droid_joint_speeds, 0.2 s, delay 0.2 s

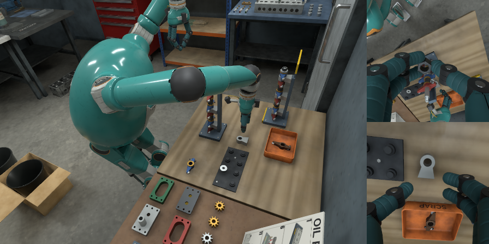R joints 131 54 -112 91 -66 66 155, 548 -139 105, 0 0 -100, 20 98 0, 38, tips 0 -28 145, 12 27 147, -12 27 146. L joints 155 60 -79 114 -41 94 131, 295 57 371, -2 0 -100, 76 65 -1, 7, tips 0 11 145, 12 -12 146, -12 -13 147. Torso joints 406. Base. Camera 431 -844 780, -14 72 -68, 99 9 -10

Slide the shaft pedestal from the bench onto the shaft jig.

[-0.11, -0.07, -0.04, -0.05, -0.05, -0.11, 0.17, 0.70, 0.000, 0.000, 0.000, 0.000, 0.000, 0.000, 0.000, 0.000, 0.000, 0.00, 0.00, 0.00, 0.00, 0.00, 0.00, 0.00, 1.00, 0.000, 0.000, 0.000, 0.000, 0.000, 0.000, 0.000, 0.000, 0.000, 0.000, 0.000, 0.000, 0.00]
